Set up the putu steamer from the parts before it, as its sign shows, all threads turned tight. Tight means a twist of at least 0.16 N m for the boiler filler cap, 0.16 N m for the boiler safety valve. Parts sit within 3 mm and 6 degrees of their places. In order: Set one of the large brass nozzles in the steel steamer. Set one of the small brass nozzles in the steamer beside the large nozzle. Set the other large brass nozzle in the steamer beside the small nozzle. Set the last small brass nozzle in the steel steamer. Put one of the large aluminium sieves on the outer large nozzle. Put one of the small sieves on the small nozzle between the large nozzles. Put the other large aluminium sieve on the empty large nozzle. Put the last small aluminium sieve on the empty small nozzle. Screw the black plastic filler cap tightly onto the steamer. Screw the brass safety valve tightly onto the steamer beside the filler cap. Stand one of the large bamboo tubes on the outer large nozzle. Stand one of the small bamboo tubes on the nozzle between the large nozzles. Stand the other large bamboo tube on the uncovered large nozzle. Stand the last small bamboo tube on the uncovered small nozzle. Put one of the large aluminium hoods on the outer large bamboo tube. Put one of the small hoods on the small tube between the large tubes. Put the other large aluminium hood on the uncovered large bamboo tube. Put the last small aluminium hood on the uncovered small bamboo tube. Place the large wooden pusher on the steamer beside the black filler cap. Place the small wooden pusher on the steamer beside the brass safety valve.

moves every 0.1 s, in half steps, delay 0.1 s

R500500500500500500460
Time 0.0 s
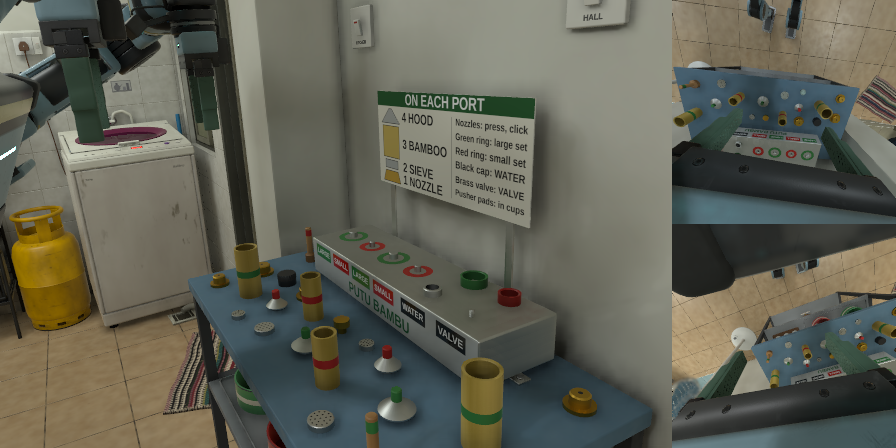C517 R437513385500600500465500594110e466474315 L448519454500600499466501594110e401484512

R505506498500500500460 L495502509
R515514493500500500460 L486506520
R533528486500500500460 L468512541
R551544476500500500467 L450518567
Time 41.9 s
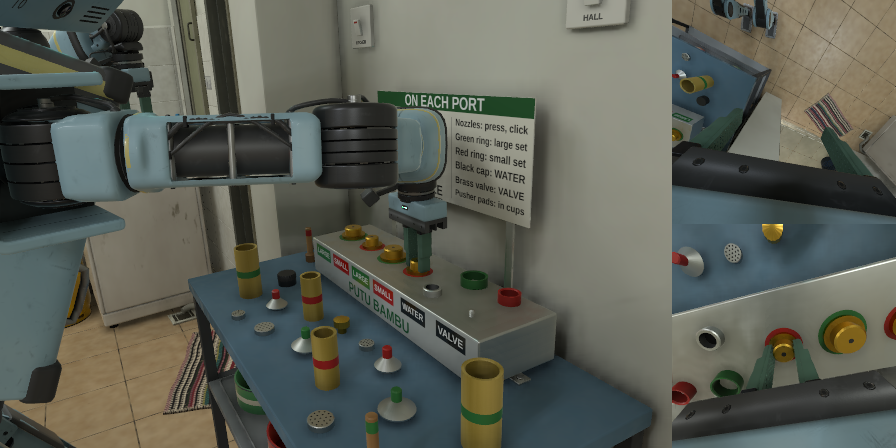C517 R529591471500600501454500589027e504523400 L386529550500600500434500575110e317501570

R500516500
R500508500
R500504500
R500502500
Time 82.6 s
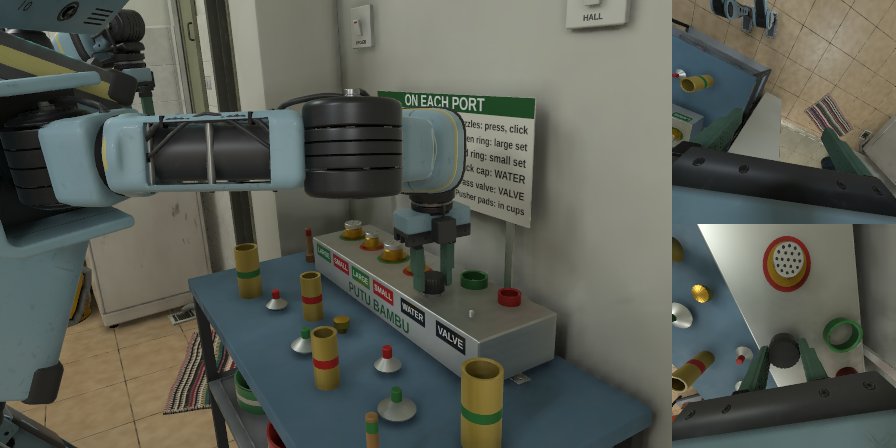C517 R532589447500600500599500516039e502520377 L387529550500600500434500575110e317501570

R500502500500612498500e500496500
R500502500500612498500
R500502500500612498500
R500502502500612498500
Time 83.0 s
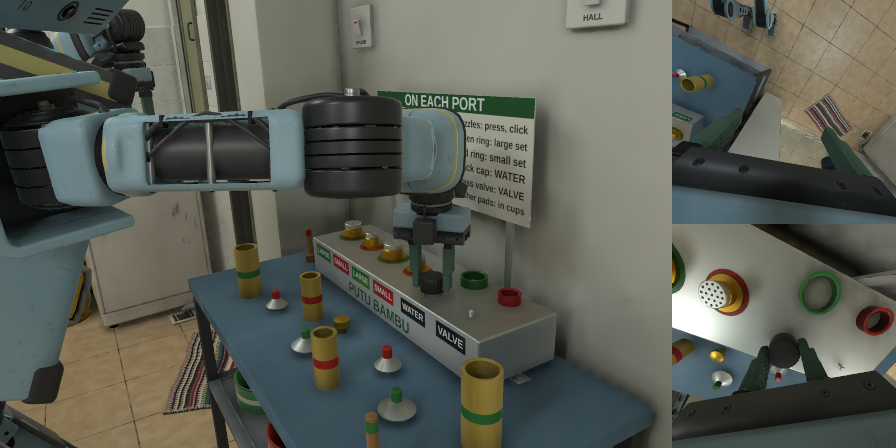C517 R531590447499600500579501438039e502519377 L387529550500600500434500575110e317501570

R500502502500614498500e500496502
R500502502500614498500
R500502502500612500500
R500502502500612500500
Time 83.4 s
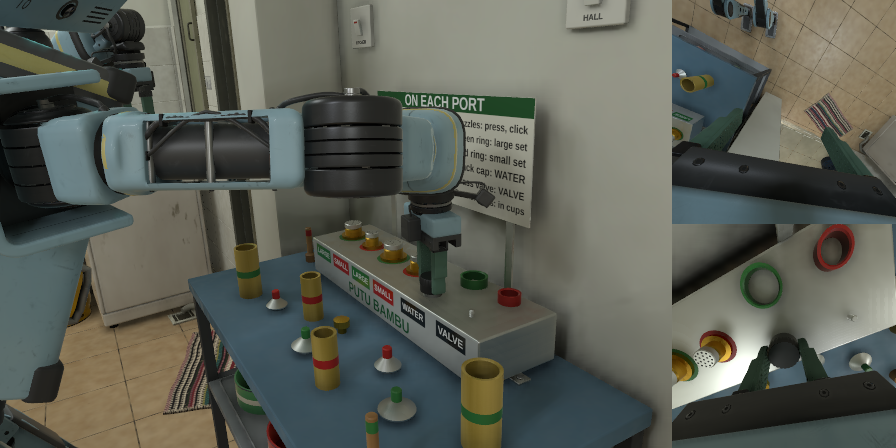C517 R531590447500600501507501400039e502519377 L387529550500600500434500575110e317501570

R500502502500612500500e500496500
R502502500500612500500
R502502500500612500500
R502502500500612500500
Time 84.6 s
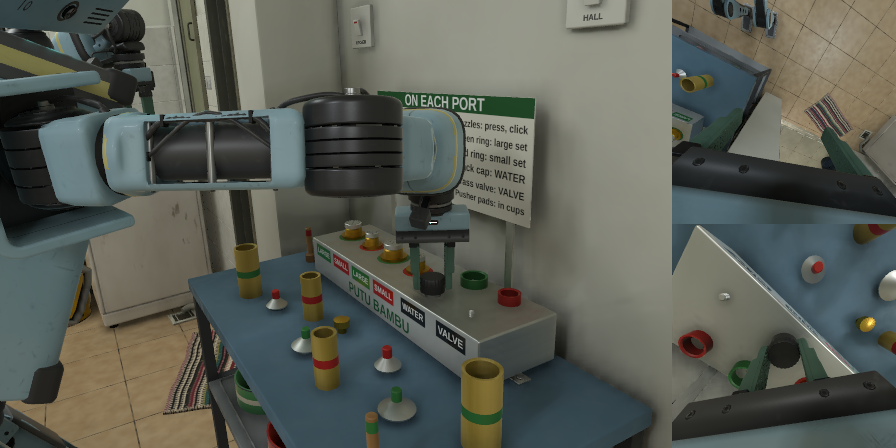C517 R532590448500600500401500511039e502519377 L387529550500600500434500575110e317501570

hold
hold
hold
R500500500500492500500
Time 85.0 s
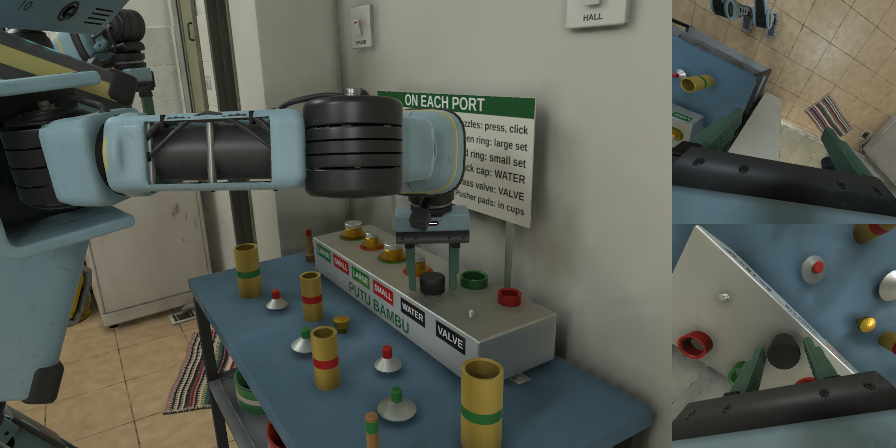C517 R532590447500600500401500512053e502519377 L387529550500600500434500575110e317501570

R500500500500454500500
R500500500500412500500
R500500498500392500500e500496500
R500500498498388500500
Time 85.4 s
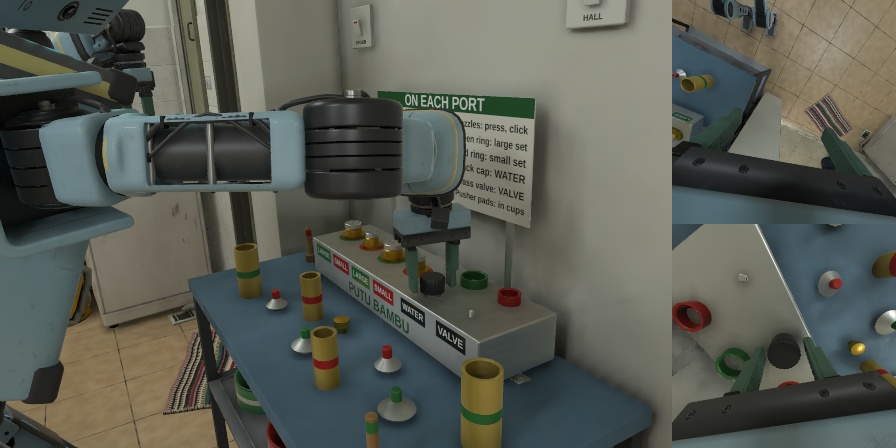C517 R532590447500600500409500459053e502519377 L387529550500600500434500575110e317501570

R498498500500388500500
R498500500500388500500
R498500498500388500500
R498500498500388500500e500496500
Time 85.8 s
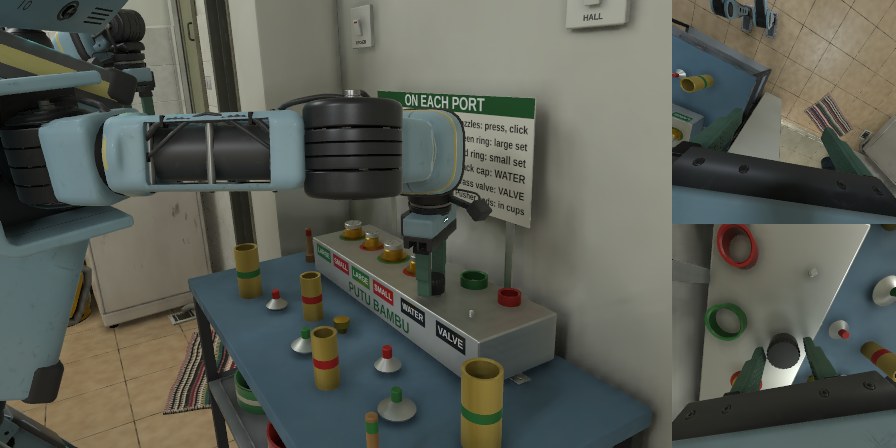C517 R531590447500600500469500405053e502520377 L387529550500600500434500575110e317501570

R500500498500388500500
R500500500500388500500
R500502500500390500500
R500500500500390500500
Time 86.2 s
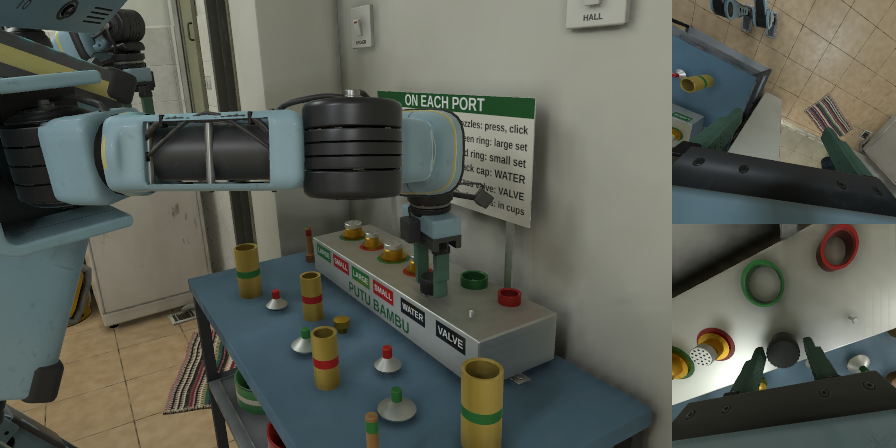C517 R531590447500600500549500413053e502520377 L387529550500600500434500575110e317501570

R500500500500388500500e500496500
R502500500500388500500
R502498502500388500500
R502500502500388500500
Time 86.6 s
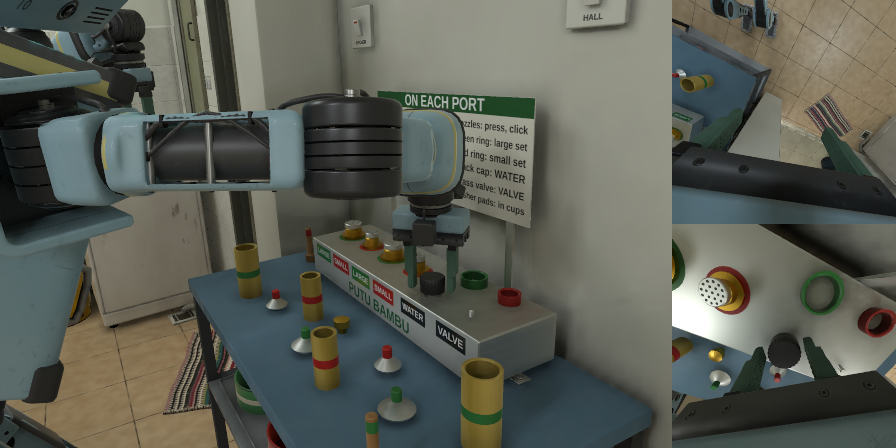C517 R531590447500600500597500477053e502520377 L387529550500600500434500575110e317501570

R502500500500388500500e500496500
R502500500500388500500
R500500502500388500500
R500500502498388500500
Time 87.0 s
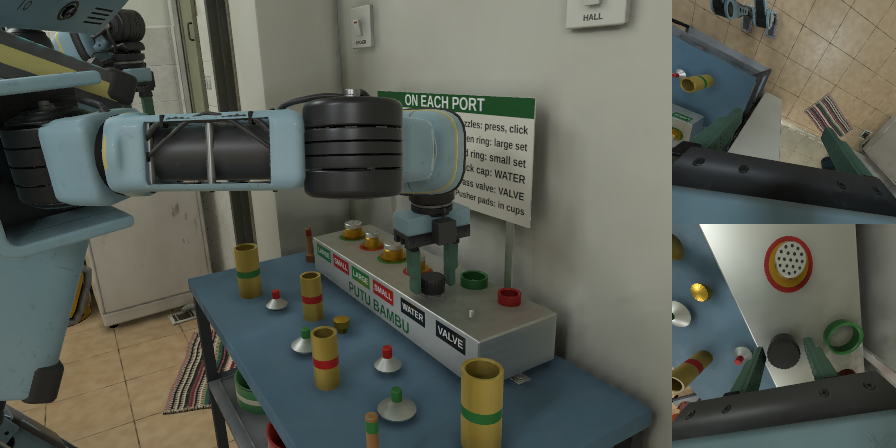C517 R532590447500600501583500556053e502520377 L387529550500600500434500575110e317501570

R500500500498388500500
R500500500500388500500e500496500
R500500500500388500500
R500500500500388500500
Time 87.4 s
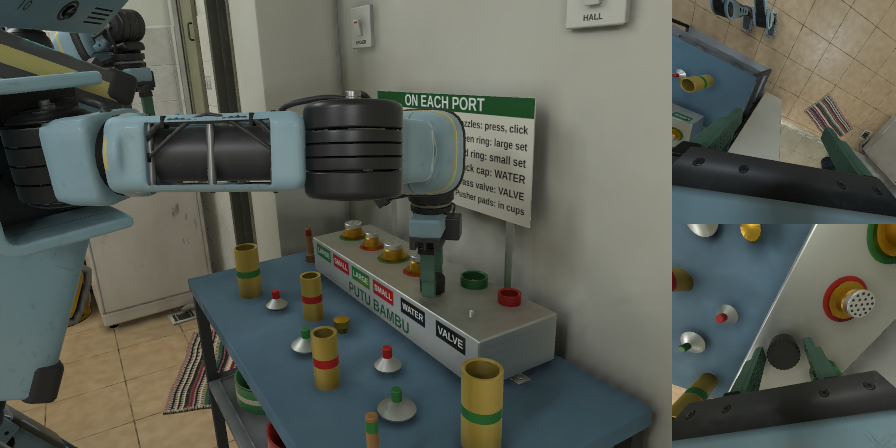C517 R532590447500600500514500599053e502519377 L387529550500600500434500575110e317501570

R500502500500388500500
R500500500500388500500e500498500
R500500500498388500500
R500500500498396500500
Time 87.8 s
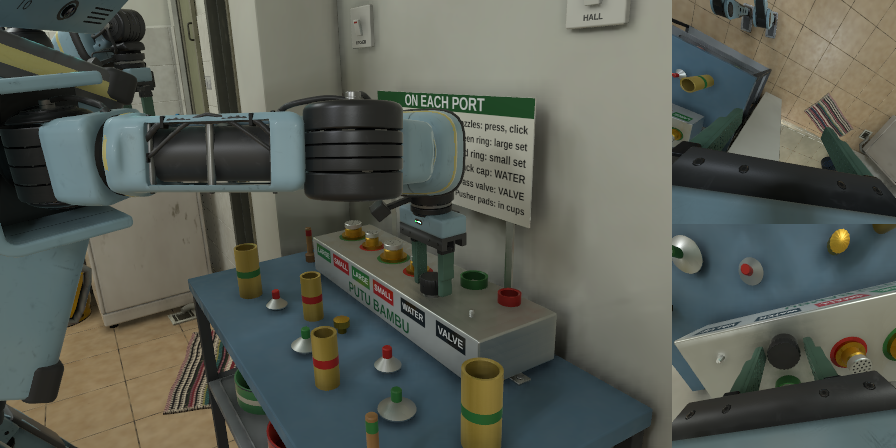C517 R532590447500600500436500577053e502520377 L387529550500600500434500575110e317501570

R500500500500434502500
R500500500500476500460
R500500500500496500460
R500500500500500500460
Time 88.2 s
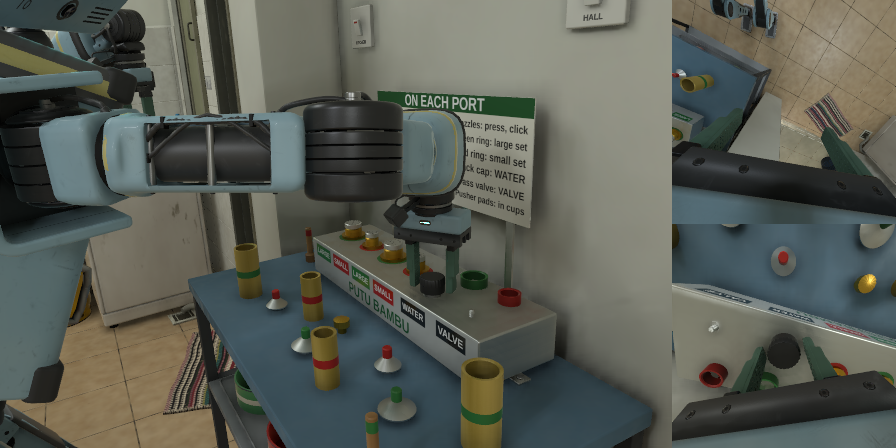C517 R532590447500600500416500555040e502520377 L387529550500600500434500575110e317501570

R500500500500500500460
R500500500500508500500
R500500500500546500500
R500500500500588500500e500494500
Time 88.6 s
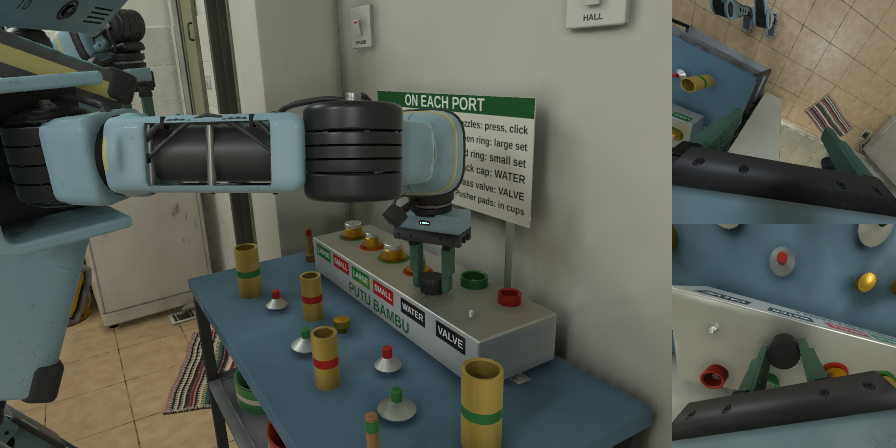C517 R532590447500600500425500566039e502520377 L387529550500600500434500575110e317501570

R500500500500608500500
R500500500500610500500
R500500500502610500500
R500500500500610500500e500496500
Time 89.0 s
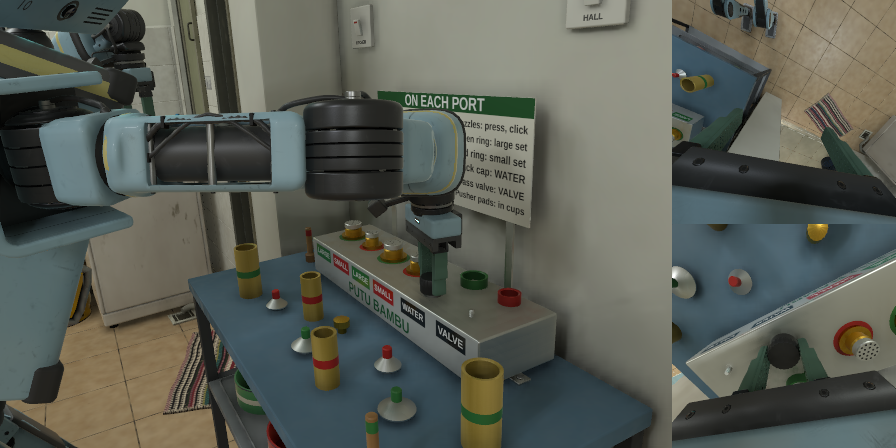C517 R532590447500600500495500600039e502520377 L387529550500600500434500575110e317501570

R500500500500610500500
R500500500502610498500
R500500500500612498500
R500500502500612498500
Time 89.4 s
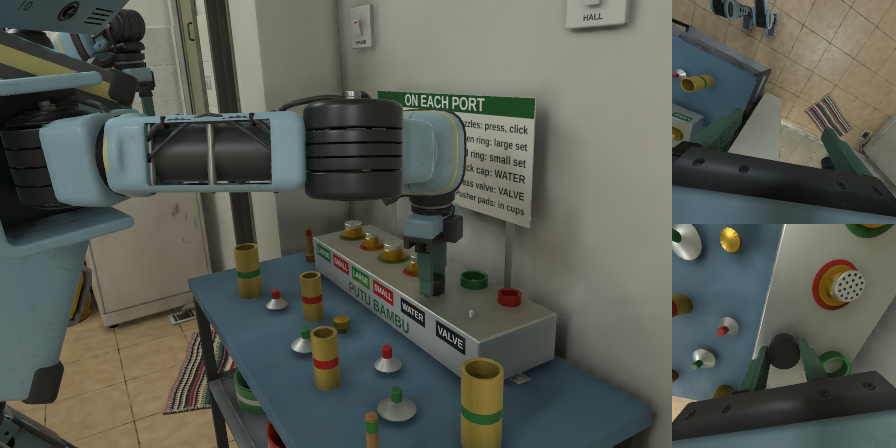C517 R532590447499600500570500571039e502520377 L387529550500600500434500575110e317501570

R500500502500612498500e500494502
R500500502500610498500
R500500502500610498500
R500500502500610498500
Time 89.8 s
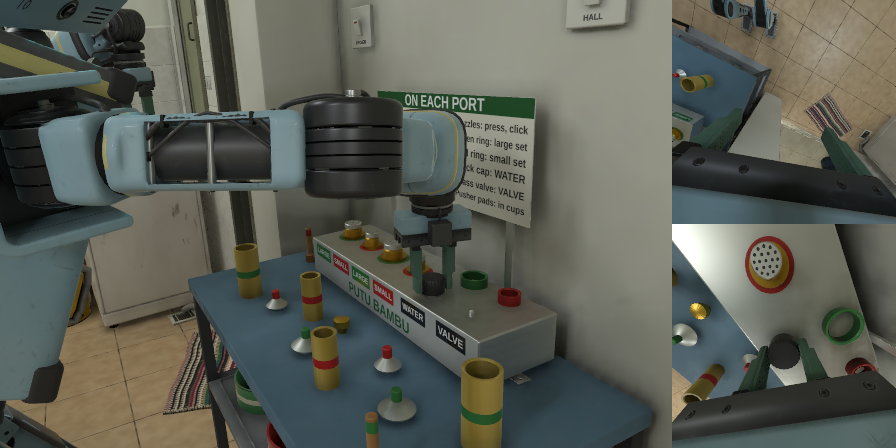C517 R532590447499600500600501497039e502520377 L387529550500600500434500575110e317501570

R500500502500612498500
R500500502500612498500e500494500
R502500502500610498500
R502500502498610498500
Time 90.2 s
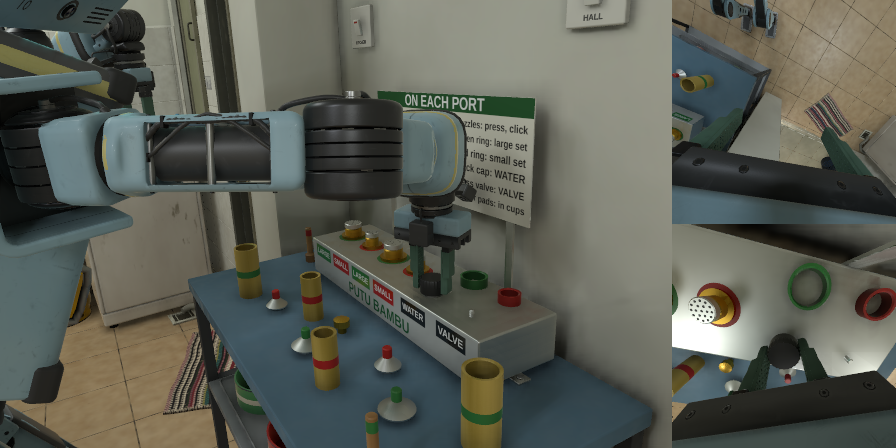C517 R531591447499600501566501425039e502519377 L387529550500600500434500575110e317501570

R502500502498612498500
R502500500498612498500e500496502
R502500500498610498500
R502500500498602500500
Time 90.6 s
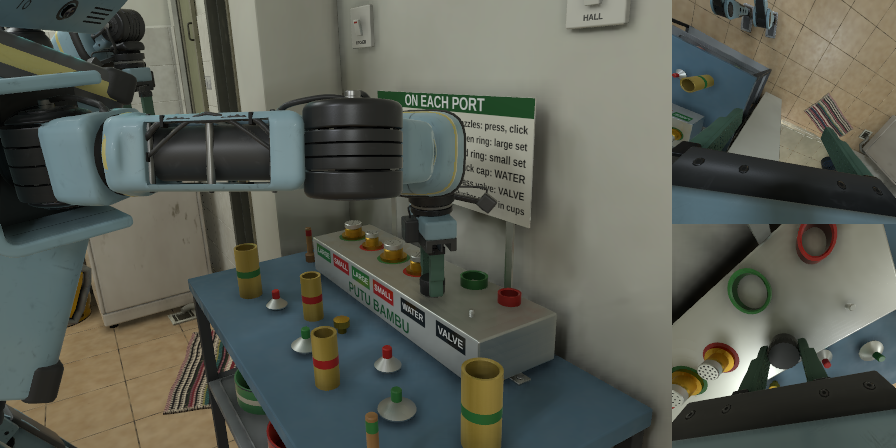C517 R531591447500600501490501400039e502519377 L387529550500600500434500575110e317501570

R502500500498566500500
hold
R502500500498504500500
hold
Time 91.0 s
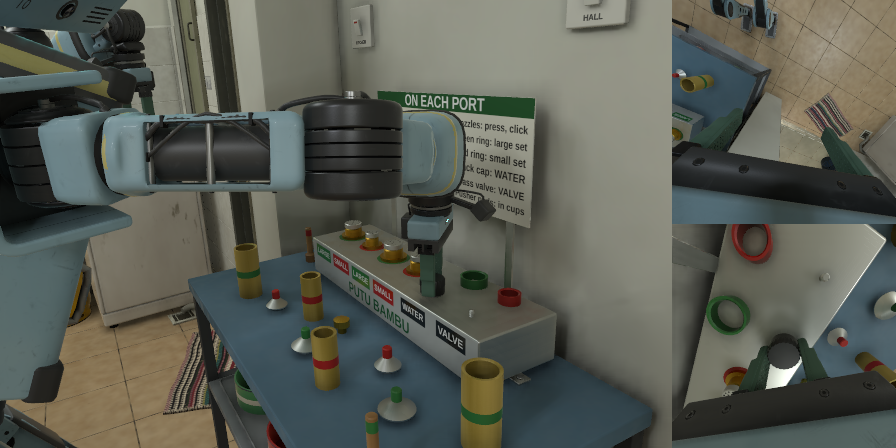C517 R531591447500600501462501408039e502520377 L387529550500600500434500575110e317501570

R502500500498500500514
hold
hold
hold
R498500500500492500500
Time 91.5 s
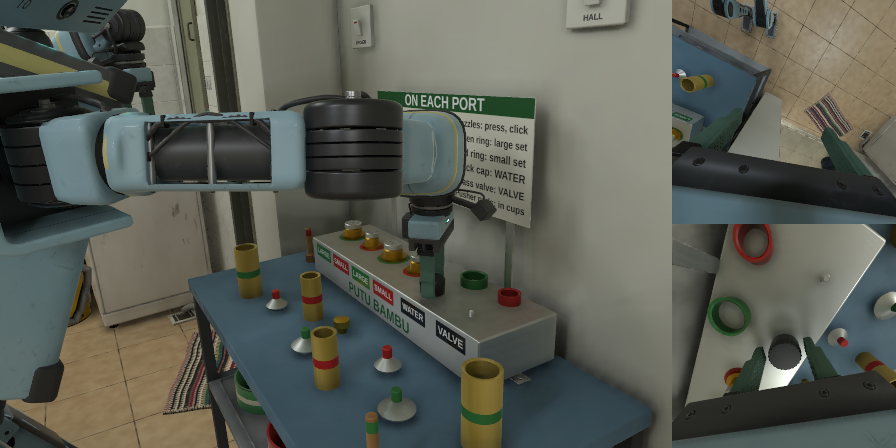C517 R532591447500600500462500408053e502520378 L387529550500600500434500575110e317501570

R498500498500454500500
R496500498500414500500e500496498
R496500498500394500500
R498498500500390500500
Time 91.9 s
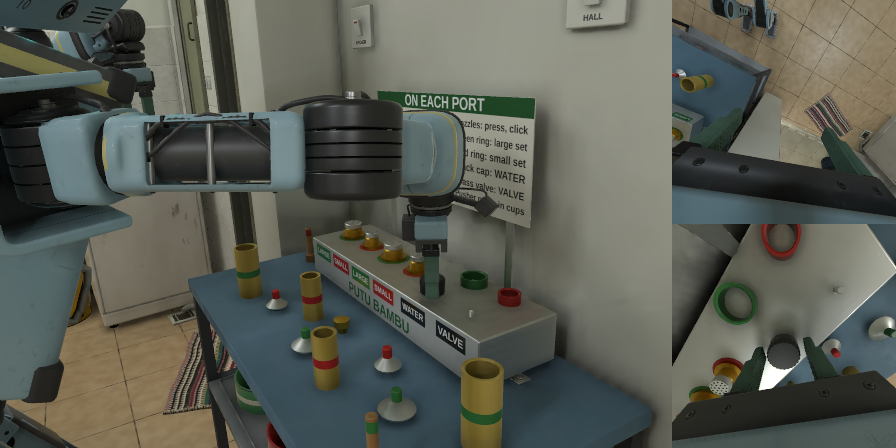C517 R531591447500600500503500400053e502519377 L387530550500600500434500575110e317501570

R500500500500390500500
R502500500500388500500e500498500
R502500498500388500500
R502500500500390500500
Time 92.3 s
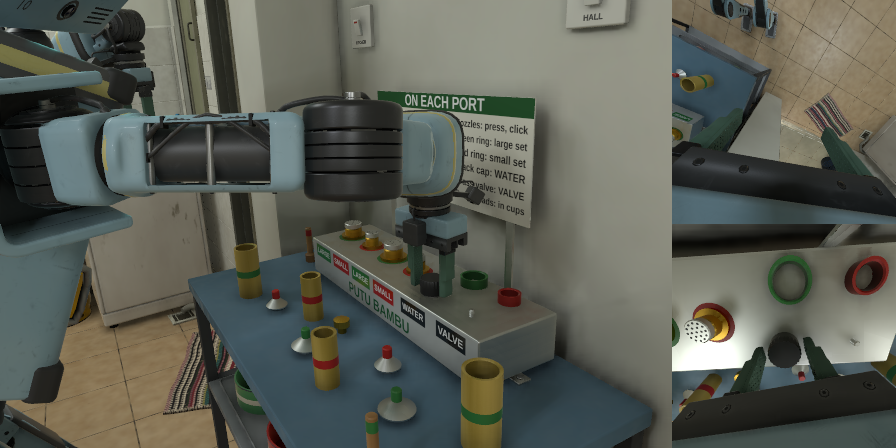C517 R531591447500600500576500435053e502520377 L387529550500600500434500575110e317501570

R500502500500390500500
R502500502500390500500e502496506
R502500502500390500500
R502498502500390500500
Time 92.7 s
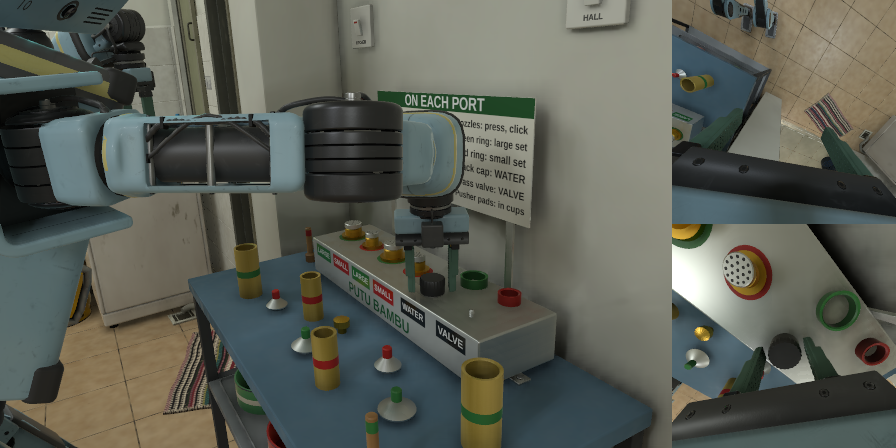C517 R531591447500600500600500500053e502520377 L387529550500600500434500575110e317501570

R500500500498388500500
R500500500498388500500
R500500500500390500500e500496500
R500500500500390500500
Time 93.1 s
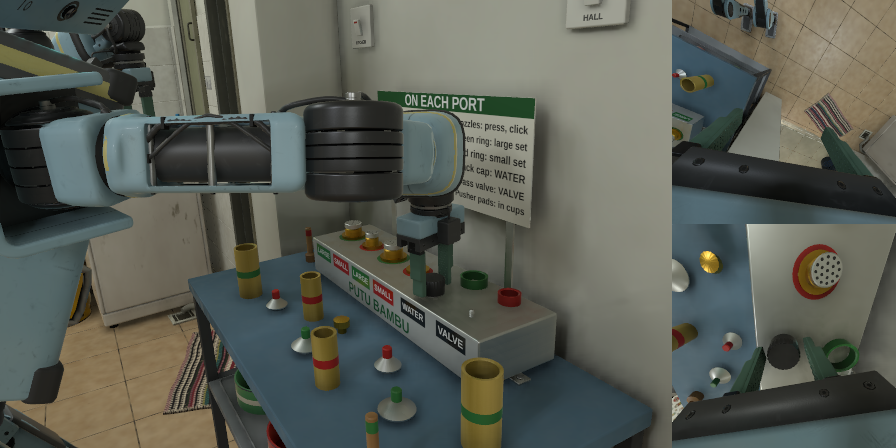C517 R532591447500600500560500580053e502520377 L387529550500600500434500575110e317501570

R500500500500390500500
R500502500500388502500
R500500500498390502500
R500500500498390500500e500494502
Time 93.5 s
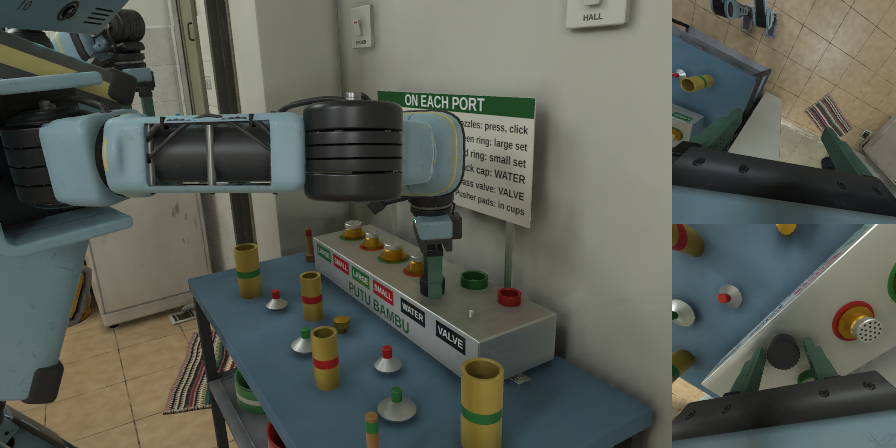C517 R532591447500600500482499598053e502520377 L387529550500600500434500575110e317501570

R500500500500388500500
R500498500500396500500
R500500498500436500500
R500500500500476500460
